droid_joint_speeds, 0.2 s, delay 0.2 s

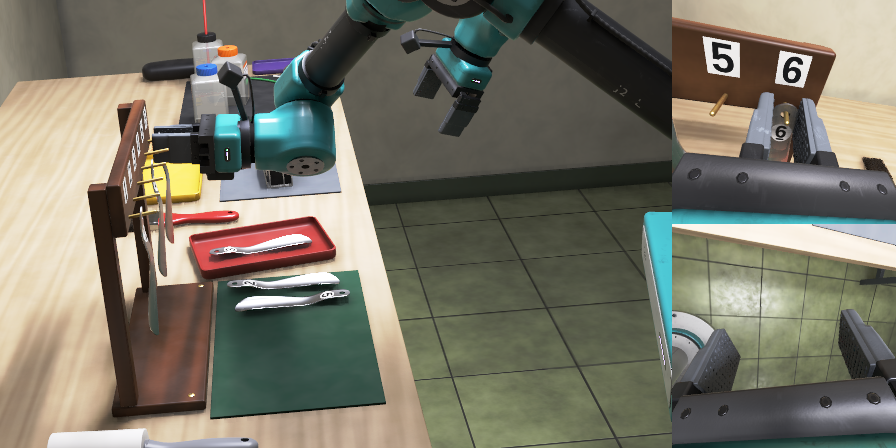R joints 10 13 127 106 -19 19, 472 -314 964, 48 -9 -87, 46 -82 34, 94. L joints -22 54 88 38 -67 138, 803 60 1035, 97 24 5, 24 -97 0, 22. Camera 308 1402 1512, 18 -90 -40, -98 -17 -6

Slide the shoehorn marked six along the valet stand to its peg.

[0.00, 0.00, 0.00, 0.00, 0.00, 0.00, 0.00, 0.00, 0.00, 0.00, 0.00, 0.00, 0.00, 0.57]
